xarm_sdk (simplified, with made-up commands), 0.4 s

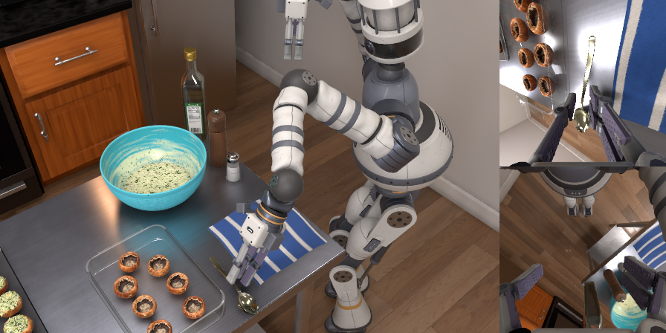R 280 30 294, 0 0 -100, 0 100 0, 120. L 360 572 38, 39 39 -83, -59 -59 -55, 23. Camera 260 1241 961, 8 -74 -67, -99 -11 0
right.set_servo_cartesian([279.7, 30.0, 293.9, 180.0, 0.0, 180.0])
right.set_gripper_position(850)
left.set_servo_cartesian([359.5, 572.4, 37.5, -146.4, -0.1, -45.1])
left.set_gripper_position(160)

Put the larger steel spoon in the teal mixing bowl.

right.set_servo_cartesian([279.5, 29.8, 294.0, 180.0, 0.0, 180.0])
left.set_servo_cartesian([359.3, 572.6, 34.5, -146.3, -0.1, -45.0])
